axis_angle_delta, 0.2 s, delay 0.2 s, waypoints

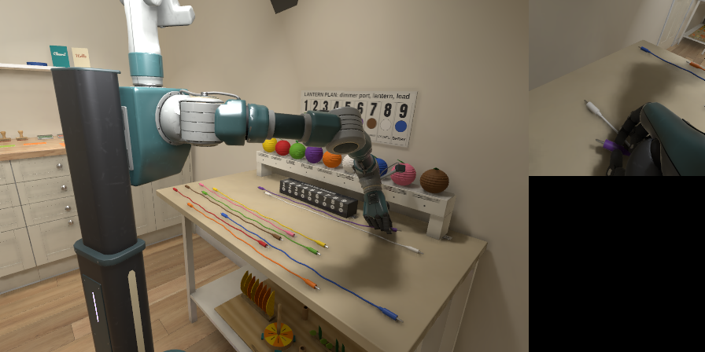R 485 -565 21, 14 -44 -89, -99 -8 -11, 0, tips 17 36 106, 18 57 108, 6 44 63, -10 41 57, -22 41 52. Base. Camera -419 -596 442, 84 47 -29, 49 -87 2

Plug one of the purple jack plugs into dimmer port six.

position: -1.1 4.8 3.6; rotation: 0.03 -0.07 1.00 8.5; thumb: 0.1 0.5 -0.2; index: 0.1 -0.5 -0.3; middle: 0.0 0.0 0.0; ring: -0.1 0.1 -0.1; little: 0.0 0.1 -0.1
base: 0.0 0.0 0.0
